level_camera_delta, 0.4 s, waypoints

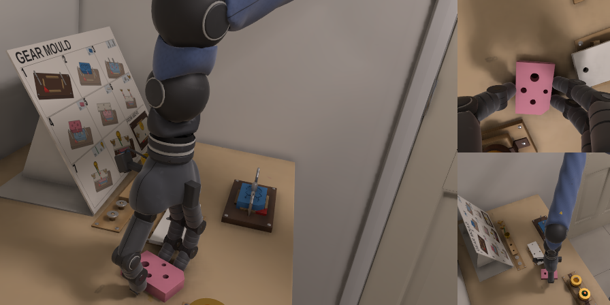R -42 399 506, 0 100 0, 54 0 84, 51, tips 0 -38 177, 15 36 179, -15 36 178. Base. Camera 1243, 6 38 92, 99 -16 0

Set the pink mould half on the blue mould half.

R500499500500500500483t500513497i500490498m500491498 B500500500
